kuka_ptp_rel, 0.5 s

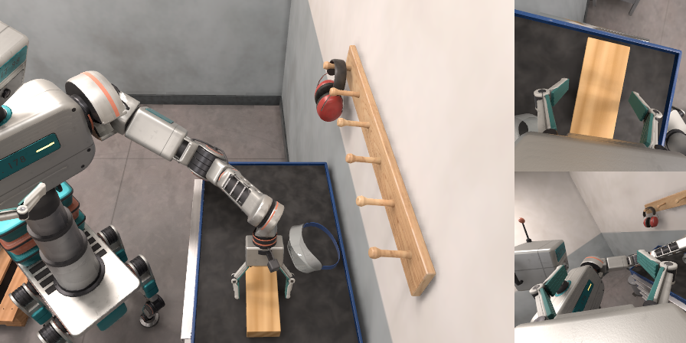R joints 78 20 -17 96 -80 98 -30, 389 -66 562, -38 92 -8, 89 35 -30, 144. L joints 62 25 -34 65 92 -112 12, 742 275 43, 27 -27 -92, -71 -70 0, 128. Torso joints 359. Camera 1057 -144 1133, -44 51 -74, 73 68 4

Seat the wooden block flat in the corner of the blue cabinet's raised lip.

R: PTP_REL {A1 -0.01, A2 0.01, A3 -0.01, A4 -0.05, A5 0.00, A6 0.02, A7 -0.05}
R: GRIP(144.0)
L: PTP_REL {A1 0.17, A2 -0.26, A3 -0.04, A4 -0.84, A5 0.10, A6 0.07, A7 -0.40}
L: GRIP(88.0)
